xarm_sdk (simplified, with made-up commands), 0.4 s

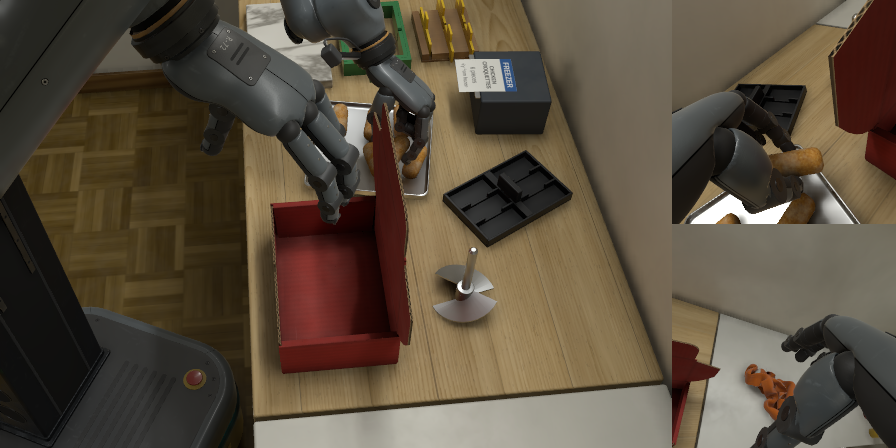R 494 -101 1276, 0 0 -100, 100 0 0, 96, tips 17 -13 122, 29 106 123, 6 107 125, -18 107 121. L 488 294 893, -3 -31 -95, -100 -6 5, 11, tips 17 -27 123, 25 -65 125, 6 -44 66, -13 -42 59. Base. Camera 703 -508 1774, -22 57 -79, 93 35 -1
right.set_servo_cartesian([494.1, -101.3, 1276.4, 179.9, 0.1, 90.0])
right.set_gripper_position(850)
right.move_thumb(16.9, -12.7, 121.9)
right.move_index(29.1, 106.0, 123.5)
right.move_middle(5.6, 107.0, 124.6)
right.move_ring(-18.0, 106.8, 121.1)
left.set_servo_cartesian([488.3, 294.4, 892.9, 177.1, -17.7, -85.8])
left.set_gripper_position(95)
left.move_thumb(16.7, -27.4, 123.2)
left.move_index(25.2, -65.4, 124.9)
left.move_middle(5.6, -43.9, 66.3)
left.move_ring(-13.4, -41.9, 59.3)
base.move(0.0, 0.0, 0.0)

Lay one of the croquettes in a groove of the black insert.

right.set_servo_cartesian([494.6, -102.6, 1275.7, 180.0, 0.0, 90.0])
left.set_servo_cartesian([594.0, 288.5, 895.9, 177.8, -13.4, -104.3])
left.set_gripper_position(0)
left.move_thumb(17.7, -35.3, 121.3)
left.move_index(24.2, -57.1, 122.6)
left.move_middle(5.6, -44.9, 65.3)
left.move_ring(-13.4, -42.9, 57.3)
